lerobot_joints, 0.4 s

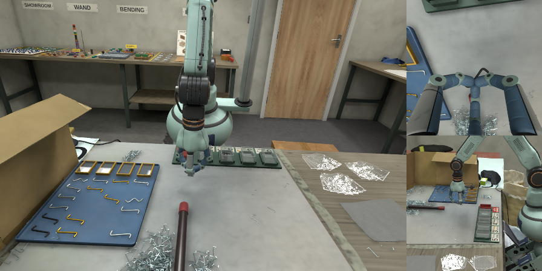R joints 1 19 114 0 36 -55, 417 -12 61, 0 -1 -100, 59 81 -1, 2, tips 0 -8 133, 7 6 134, -7 6 133. Torso joints 168. Base. Camera 1017 14 488, -89 1 -45, -1 100 4
{"j1.pos": 1.3, "j2.pos": 18.9, "j3.pos": 113.8, "j4.pos": -0.3, "j5.pos": 36.3, "j6.pos": -54.9, "grip.pos": 1, "thumb_x.pos": 0.0, "thumb_y.pos": -8.3, "thumb_z.pos": 132.9, "index_x.pos": 6.6, "index_y.pos": 5.9, "index_z.pos": 133.5, "middle_x.pos": -6.9, "middle_y.pos": 6.1, "middle_z.pos": 133.4, "t1.pos": 167.7, "forward.pos": 0.0, "left.pos": 0.0, "turn_left.pos": 0.0}

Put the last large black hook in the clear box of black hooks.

{"j1.pos": -12.7, "j2.pos": 10.0, "j3.pos": 129.9, "j4.pos": -5.6, "j5.pos": 29.8, "j6.pos": -62.1, "grip.pos": 0, "thumb_x.pos": 0.0, "thumb_y.pos": -2.2, "thumb_z.pos": 129.4, "index_x.pos": -0.4, "index_y.pos": -0.3, "index_z.pos": 127.4, "middle_x.pos": -0.5, "middle_y.pos": 0.4, "middle_z.pos": 127.4, "t1.pos": 167.7, "forward.pos": 0.0, "left.pos": 0.0, "turn_left.pos": 0.0}
